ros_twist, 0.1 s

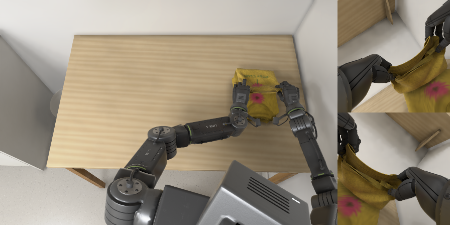R 686 -174 950, 61 29 -74, 72 19 67, 2, tips 14 35 104, 20 49 107, 3 50 107, -11 40 102, -23 41 91. L 648 -44 948, 67 -9 -73, -74 -12 -66, 0, tips 5 -46 101, 19 -49 107, 3 -66 105, -10 -48 101, -24 -53 92. Base. Camera 48 77 1952, 38 15 -91, 28 -96 -4

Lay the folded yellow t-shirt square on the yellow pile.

right_twist: {linear: {x: -0.022, y: -0.011, z: -0.031}, angular: {x: 0.04, y: -0.10, z: 0.00}}
right_gripper: {position: 0.000}
right_thumb: {thumb_x: 0.000, thumb_y: 0.000, thumb_z: 0.000}
right_index: {index_x: 0.000, index_y: 0.000, index_z: 0.000}
right_middle: {middle_x: 0.000, middle_y: 0.000, middle_z: 0.000}
right_ring: {ring_x: 0.000, ring_y: 0.000, ring_z: 0.000}
right_little: {little_x: 0.000, little_y: 0.000, little_z: 0.000}
left_twist: {linear: {x: -0.022, y: -0.014, z: -0.020}, angular: {x: 0.04, y: -0.11, z: 0.01}}
left_gripper: {position: 0.000}
left_thumb: {thumb_x: 0.000, thumb_y: 0.000, thumb_z: 0.000}
left_index: {index_x: 0.000, index_y: 0.000, index_z: 0.000}
left_middle: {middle_x: 0.000, middle_y: 0.000, middle_z: 0.000}
left_ring: {ring_x: 0.000, ring_y: 0.000, ring_z: 0.000}
left_little: {little_x: 0.000, little_y: 0.000, little_z: 0.000}
cmd_vel: {linear: {x: 0.000, y: 0.000}, angular: {z: 0.00}}
